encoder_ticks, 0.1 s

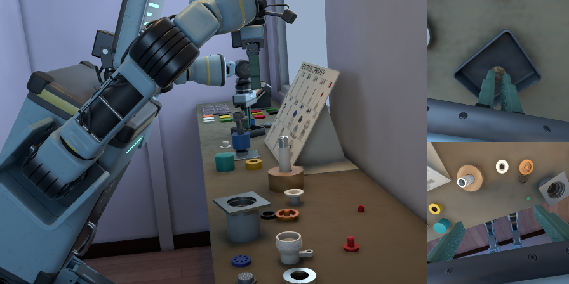R joints 164 14 -91 70 -56 109 -118, 495 -60 284, 0 0 -100, 0 -100 0, 110. L joints 13 108 13 71 109 -87 -33, 443 667 41, -1 0 -100, -33 -95 0, 11. Torso joints 280. Base. Camera 506 -1189 412, -10 97 -22, 99 8 -10
3915,2202,1013,2847,1415,3294,710,110,2197,3282,2197,2859,3288,1057,1676,11,280,0,0,2048

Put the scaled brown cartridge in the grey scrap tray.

3915,2202,1013,2847,1415,3294,710,110,2192,3270,2193,2869,3280,1072,1681,7,280,0,0,2048
